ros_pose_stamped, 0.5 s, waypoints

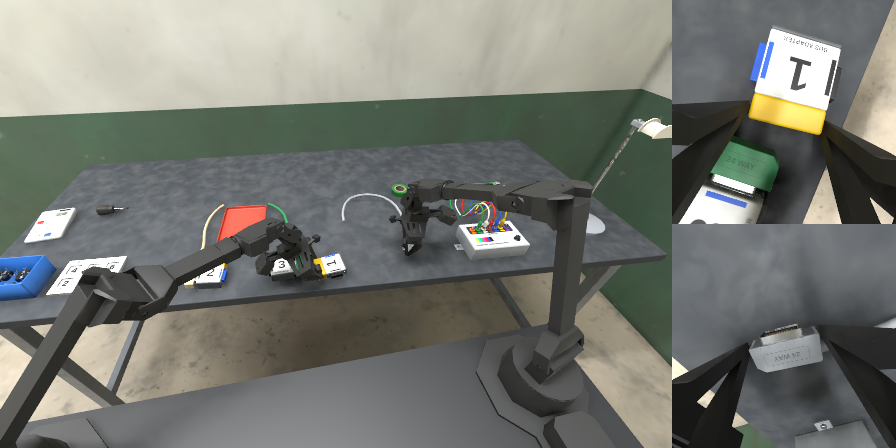R 472 -347 19, -1 -1 -100, 96 -27 -1, 66. L 432 -66 22, 10 -45 -89, -99 -13 -4, 66. Camera -124 -16 665, 74 -14 -66, -19 -98 0
right_pose: {position: {x: 0.4721, y: -0.3472, z: 0.0185}, orientation: {x: 0.798, y: 0.603, z: -0.008, w: 0.001}}
right_gripper: {position: 0.0660}
left_pose: {position: {x: 0.4321, y: -0.0656, z: 0.0216}, orientation: {x: 0.728, y: -0.644, z: 0.192, w: 0.140}}
left_gripper: {position: 0.0660}

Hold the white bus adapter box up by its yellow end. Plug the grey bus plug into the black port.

right_pose: {position: {x: 0.4721, y: -0.3472, z: 0.0188}, orientation: {x: 0.797, y: 0.603, z: -0.007, w: 0.001}}
right_gripper: {position: 0.0489}
left_pose: {position: {x: 0.4320, y: -0.0656, z: 0.0216}, orientation: {x: 0.728, y: -0.643, z: 0.192, w: 0.139}}
left_gripper: {position: 0.0556}
